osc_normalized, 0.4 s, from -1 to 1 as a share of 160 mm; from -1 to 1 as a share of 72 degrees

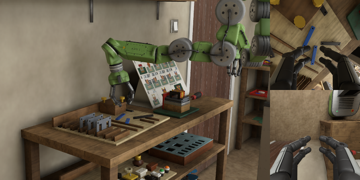R 329 -503 136, 0 0 -100, 0 100 0, 22, tips 19 -19 147, 18 19 146, -18 19 147, -18 -19 146. L 511 323 94, -15 -17 -97, -69 -69 22, 24, tips 18 20 147, 18 -20 147, -18 -20 147, -18 20 147. Base. Camera -532 1642 536, 58 -78 -22, -80 -60 2

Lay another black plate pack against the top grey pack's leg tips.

[0.000, 0.000, 0.000, 0.000, 0.000, 0.000, 0.65, 0.000, 0.000, 0.000, 0.000, 0.000, 0.000, 0.000, 0.000, 0.000, 0.000, 0.000, 0.000, -0.120, -0.146, -0.031, 0.028, 0.039, 0.440, 0.61, 0.000, 0.000, 0.000, 0.000, 0.000, 0.000, 0.000, 0.000, 0.000, 0.000, 0.000, 0.000, 0.000, 0.000, 0.000]
